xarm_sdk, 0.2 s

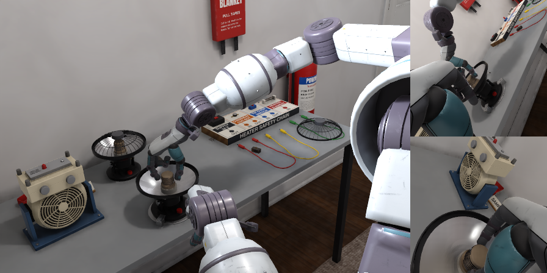R 791 55 900, -1 0 -100, 83 56 -1, 27, tips 21 25 153, 22 90 154, 9 54 90. L 537 208 929, 42 -1 -91, -64 70 -31, 46, tips 22 -12 153, 21 -103 155, 9 -54 93. Base. Camera -63 813 1632, 59 -66 -47, -76 -64 -6
right.set_servo_cartesian([790.5, 54.6, 900.3, -179.6, 0.0, 123.8])
right.set_gripper_position(192)
right.move_thumb(20.9, 24.6, 153.2)
right.move_index(22.2, 90.1, 154.4)
right.move_middle(9.0, 53.7, 90.5)
left.set_servo_cartesian([536.7, 208.2, 928.7, -161.3, 16.9, -132.2])
left.set_gripper_position(330)
left.move_thumb(21.6, -12.3, 153.2)
left.move_index(21.5, -103.2, 154.5)
left.move_middle(8.8, -54.4, 92.8)
base.move(0.0, 0.0, 0.0)

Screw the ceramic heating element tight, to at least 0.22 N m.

right.set_servo_cartesian([791.1, 53.9, 900.3, -180.1, -0.4, 138.3])
right.set_gripper_position(195)
right.move_thumb(21.1, 24.7, 153.2)
right.move_index(22.2, 90.2, 154.4)
right.move_middle(9.0, 54.4, 92.2)
left.set_servo_cartesian([536.5, 207.9, 928.3, -161.4, 16.9, -132.2])
left.set_gripper_position(331)
left.move_thumb(21.6, -11.6, 153.2)
left.move_index(21.0, -103.1, 154.5)
left.move_middle(8.8, -54.5, 93.0)
base.move(0.1, -0.1, 0.0)
